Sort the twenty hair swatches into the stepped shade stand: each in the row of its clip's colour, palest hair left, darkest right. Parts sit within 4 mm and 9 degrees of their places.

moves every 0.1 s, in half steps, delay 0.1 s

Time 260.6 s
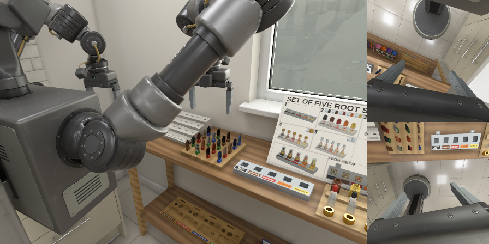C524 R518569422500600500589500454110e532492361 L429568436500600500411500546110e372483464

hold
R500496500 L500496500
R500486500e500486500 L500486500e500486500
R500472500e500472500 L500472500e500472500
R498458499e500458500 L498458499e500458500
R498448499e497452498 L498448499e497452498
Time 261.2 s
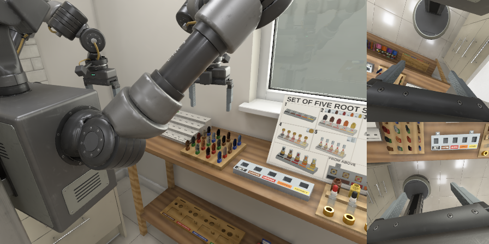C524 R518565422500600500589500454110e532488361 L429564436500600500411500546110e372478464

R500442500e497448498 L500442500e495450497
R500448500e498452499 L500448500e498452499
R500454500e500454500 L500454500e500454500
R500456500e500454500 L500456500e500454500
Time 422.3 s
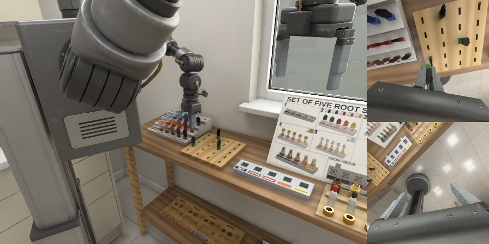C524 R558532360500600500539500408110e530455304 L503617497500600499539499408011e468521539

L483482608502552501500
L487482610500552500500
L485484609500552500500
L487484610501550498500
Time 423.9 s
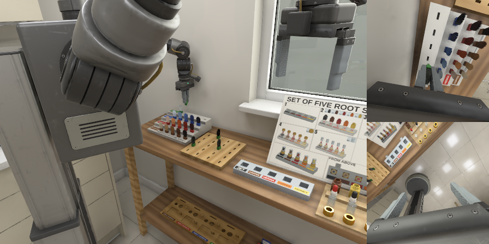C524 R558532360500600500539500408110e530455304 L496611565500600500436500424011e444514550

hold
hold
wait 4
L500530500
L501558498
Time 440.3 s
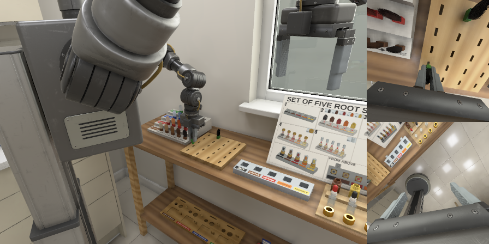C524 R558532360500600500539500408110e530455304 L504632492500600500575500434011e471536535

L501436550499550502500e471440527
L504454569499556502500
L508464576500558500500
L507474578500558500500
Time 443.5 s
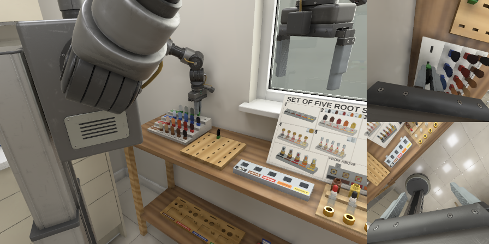C524 R558532360500600500539500408110e530455304 L513624551500600500436500423011e461522543

L500522500
L500516500
L500510500
L500504500
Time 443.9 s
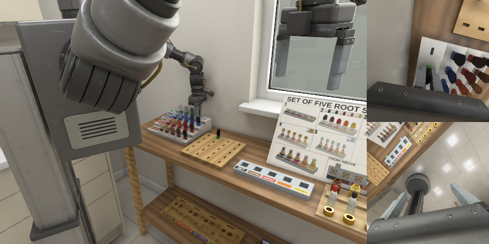C524 R558532360500600500539500408110e530455304 L513629551500600500436500423011e462526542

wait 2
L500502500499500502514
hold
L500502500500500500500
L500500500
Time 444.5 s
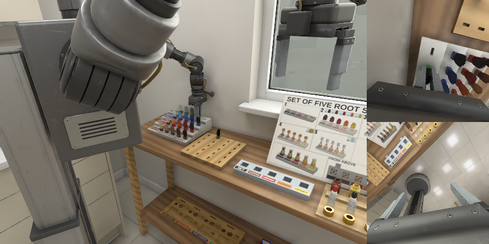C524 R558532360500600500539500408110e530455304 L513629551500600500436500423016e463526542

hold
hold
L498486499
L500466500
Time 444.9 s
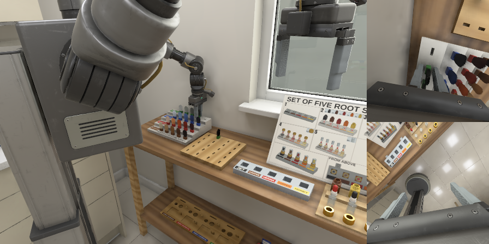C524 R558532360500600500539500408110e530455304 L513629551500600500436500423025e462526542

L501442498
L502430494
L504434483500494500500
L510450469500482500500
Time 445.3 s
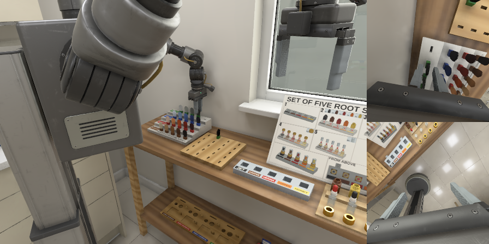C524 R558532360500600500539500408110e530455304 L513618550500600500436500423025e459518544

L516472456499466502500
L519488448499454502500
L520500446500446500500
L520508446500444500500
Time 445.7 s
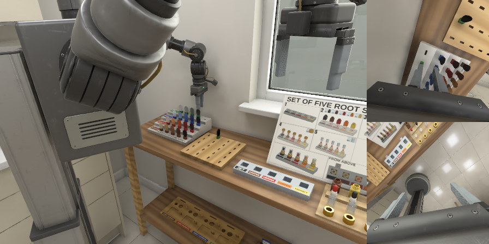C524 R558532360500600500539500408110e530455304 L516612543500600500453500412025e461517543

L522512447500442500500
L522514447500442500500e531512484
L524514447500442500500e531514482
L528514449500442500500
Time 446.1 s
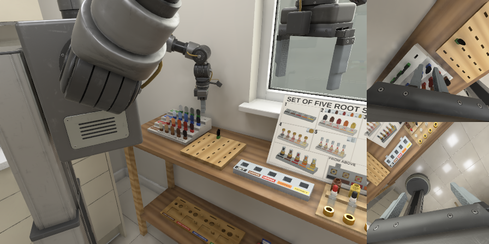C524 R558532360500600500539500408110e530455304 L520615532500600500490500400025e466520540

L528516449500442500500
L529516450500442500500
L530516453498442499500
L532516454500444500500
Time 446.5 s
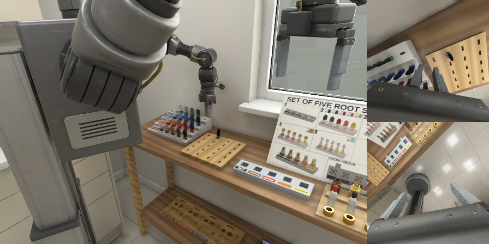C524 R558532360500600500539500408110e530455304 L525618522500600500529500404025e472524536

L532518454500442500500
L531522456500442500500
L528526463500448500500
L525526468500462500500
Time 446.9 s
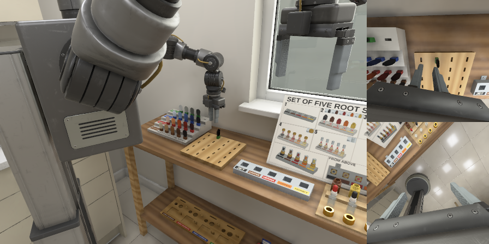C524 R558532360500600500539500408110e530455304 L532621513500600500564500423025e479530530

L519522477500478500500
L512518484
L507512493
L502508497
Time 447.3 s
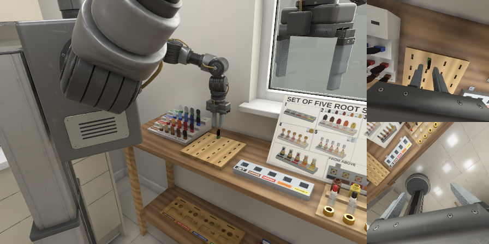C524 R558532360500600500539500408110e530455304 L536626508499600500577500436025e483534525

hold
hold
hold
hold
L500530500
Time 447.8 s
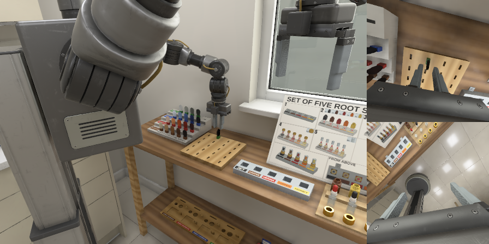C524 R558532360500600500539500408110e530455304 L536627508500600500577500436025e483534525

L500558500501500498500
L497568501
L500552500
L500534500
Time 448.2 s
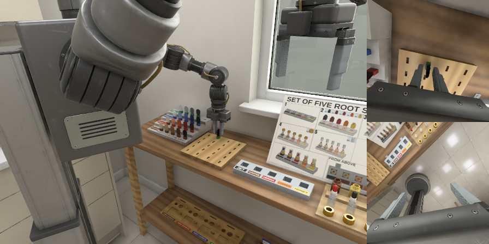C524 R558532360500600500539500408110e530455304 L536637508500600500577500436025e484540523

L500518500
hold
L500502500
hold
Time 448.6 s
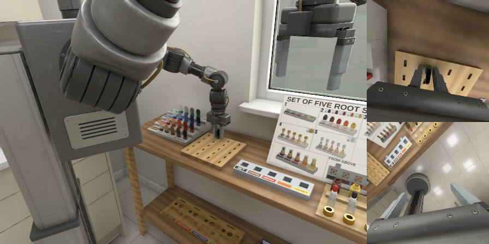C524 R558532360500600500539500408110e530455304 L536640508500600500577500436025e484543522

L500500500500500500475
hold
L500500500
hold
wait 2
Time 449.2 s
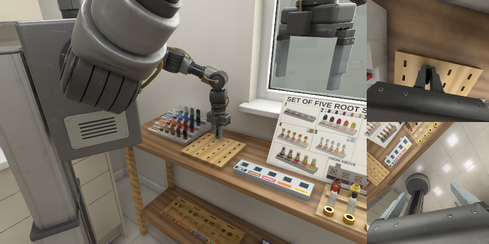C524 R558532360500600500539500408110e530455304 L536640508500600500577500436011e484543521

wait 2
L500478500
L498454499500502500500
L498432503500512500500
L494428506500524500500e493446522
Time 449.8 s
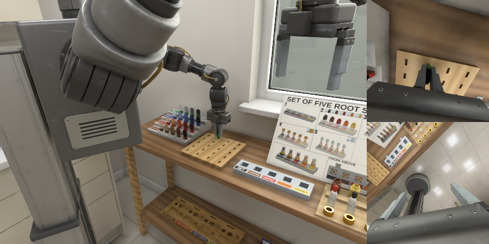C524 R558532360500600500539500408110e530455304 L536636508500600500577500436011e484540523

L489434514499540502500
L481446523499550502500
L477456533499556502500
L474462538500558500500
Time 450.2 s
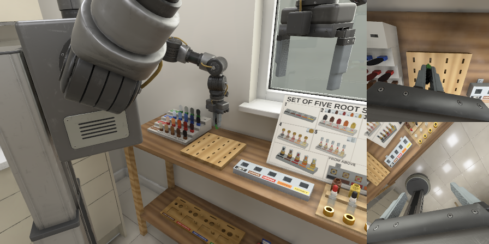C524 R558532360500600500539500408110e530455304 L534622511500600500555500417011e480528529

L476466542500558500500
L475470543500558500500
L477472547500556500500
L479474548500556500500
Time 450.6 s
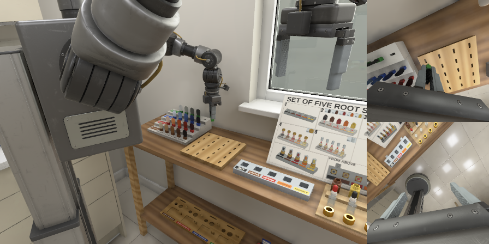C524 R558532360500600500539500408110e530455304 L529617518500600500523500403011e476524533

L480474549499558502500
L482474550500558500500
L484476551500558500500
L484480551502556501500
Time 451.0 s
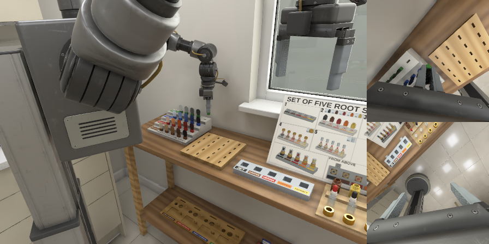C524 R558532360500600500539500408110e530455304 L525611528500600500484500401011e470518537

L487486551502558501500e490474505
L488494549500556500500
L491502544500544500500
L491510537500530500500
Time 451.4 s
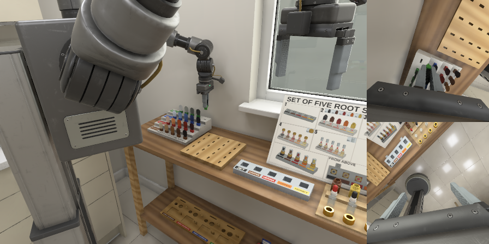C524 R558532360500600500539500408110e530455304 L523608538500600500447500415011e467514539

L496512526500516500500
L496512517
L498508506
L499506502
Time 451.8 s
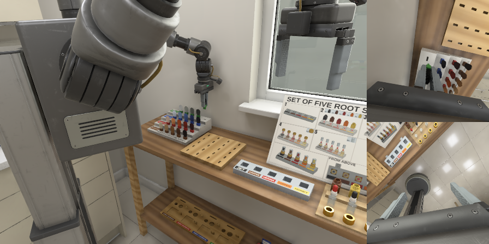C524 R558532360500600500539500408110e530455304 L522611544500600500436500423011e467514539

hold
hold
hold
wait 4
L498530499
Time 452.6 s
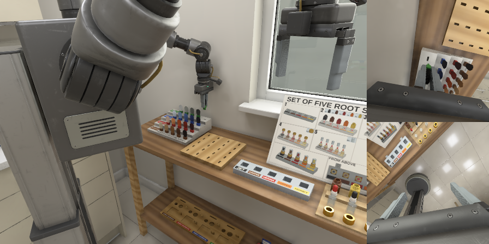C524 R558532360500600500539500408110e530455304 L522611544500600500436500423011e467515539

L498558499
L498572499
L502560501501502498500
L500544500
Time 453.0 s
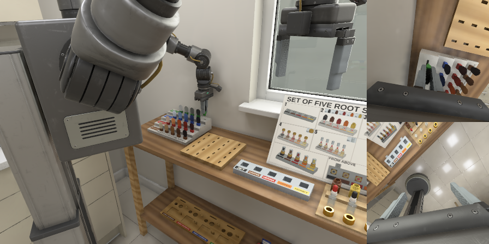C524 R558532360500600500539500408110e530455304 L521622544500600500436500423011e468520538

L500532500
L500520500
L500518500
L500510500
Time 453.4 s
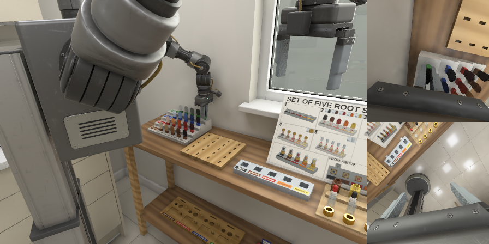C524 R558532360500600500539500408110e530455304 L521628544500600500435500424011e469525538

L500504500
hold
hold
L500500500500500500514
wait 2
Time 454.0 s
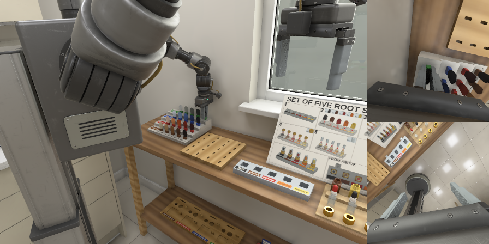C524 R558532360500600500539500408110e530455304 L522629544500600500435500424022e470526537

hold
L500488500
L500466500
L500440500
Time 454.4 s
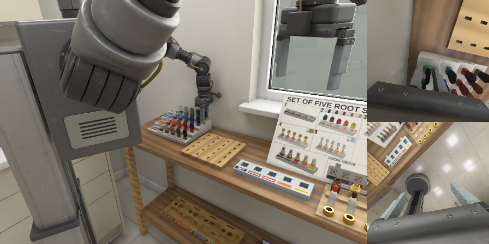C524 R558532360500600500539500408110e530455304 L522628544500600500435500424025e470526537

L498420499
L495404490
L490396475
L481406448499500502540
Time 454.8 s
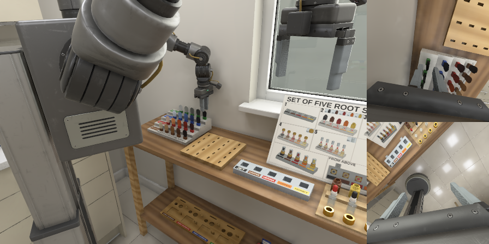C524 R558532360500600500539500408110e530455304 L521614543501600500435501424025e466517540

L472428421499498502540
L464452401499500502540e483464504
L460470392499500502540
L459484393499500502540
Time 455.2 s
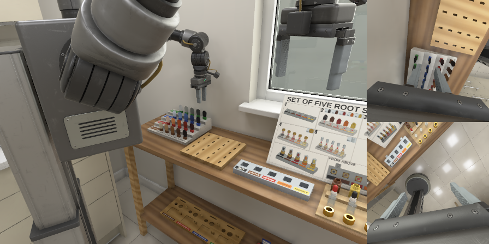C524 R558532360500600500539500408110e530455304 L516599530501600500436501423040e461507542

L464488401499500502540e510482492
L471492422499500502540e515474488
L480494442499500502527e514478490
L488498464
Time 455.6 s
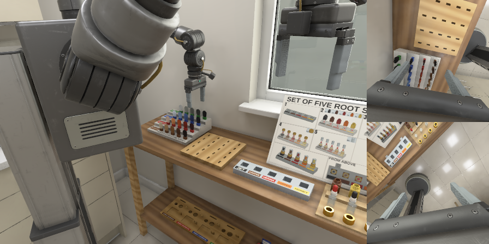C524 R558532360500600500539500408110e530455304 L509595511500600501436501423098e462503541

L495498482
L498500496
hold
hold
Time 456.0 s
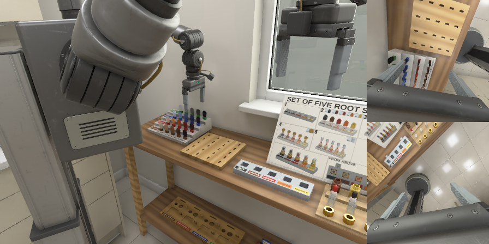C524 R558532360500600500539500408110e530455304 L508595506500600500436500423110e463502540

hold
hold
hold
hold
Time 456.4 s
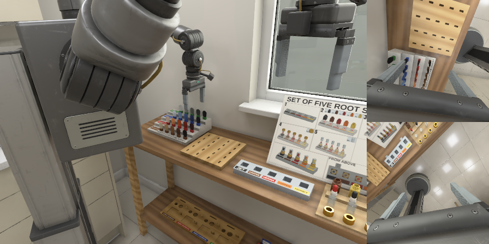C524 R558532360500600500539500408110e530455304 L508595506500600500436500423110e463502540

hold
hold
hold
hold
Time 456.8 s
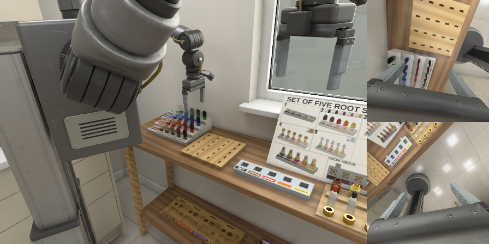C524 R558532360500600500539500408110e530455304 L508595506500600500436500423110e463502540

done
